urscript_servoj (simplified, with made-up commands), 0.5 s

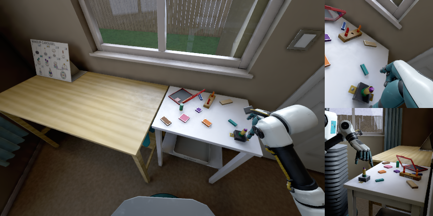R joints 16 46 126 27 -93 43, 477 -397 102, 3 -1 -100, 92 -39 3, 67, tips 15 -10 124, 15 102 125, 6 43 74, -10 40 66, -22 39 60. Torso joints 229. Base. Camera 146 -1 564, 69 4 -73, 4 -100 -1
servoj([0.2737, 0.8103, 2.1911, 0.4651, -1.6270, 0.7537])
rq_move(76)
set_thumb([0.015, -0.010, 0.124])
set_index([0.015, 0.102, 0.125])
set_middle([0.006, 0.043, 0.074])
set_ring([-0.010, 0.040, 0.066])
set_little([-0.022, 0.039, 0.060])
set_torso([0.229])
set_base([0.000, 0.000, 0.0000])

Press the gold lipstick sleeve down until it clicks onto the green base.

servoj([0.2972, 0.7735, 2.1692, 0.4526, -1.6616, 0.7143])
rq_move(129)
set_thumb([0.015, 0.005, 0.121])
set_index([0.015, 0.090, 0.125])
set_little([-0.021, 0.039, 0.060])
set_base([0.000, 0.000, 0.0002])
